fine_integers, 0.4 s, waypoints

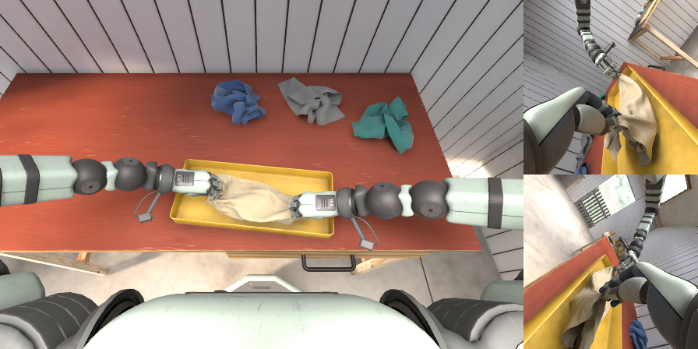R 319 -82 935, 19 37 -91, -4 93 37, 0, tips 10 39 105, 19 42 105, 1 42 107, -10 38 102. L 371 117 933, 14 -41 -90, 3 91 -41, 0, tips 11 -35 104, 18 -41 105, 4 -35 102, -11 -38 102. Base. Head 0 62. Camera 118 0 1515, 47 0 -88, 0 -100 0
31867,-8198,93540,10,28926,5659,0,1040,3870,10460,1868,4173,10538,112,4175,10693,-1037,3796,10235,37114,11653,93251,-2,29318,-6285,0,1131,-3514,10402,1842,-4150,10533,398,-3502,10247,-1071,-3839,10237,0,0,0,13,10822

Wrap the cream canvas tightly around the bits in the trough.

30561,-7811,93495,140,29406,5734,0,1539,5999,9557,1546,2731,9851,406,3196,10169,-1037,3791,10235,35773,11626,93422,-60,29482,-6318,0,1938,-7295,7840,1421,-1581,8972,447,-2789,9770,-1071,-3832,10237,-1,-8,-2,36,10801
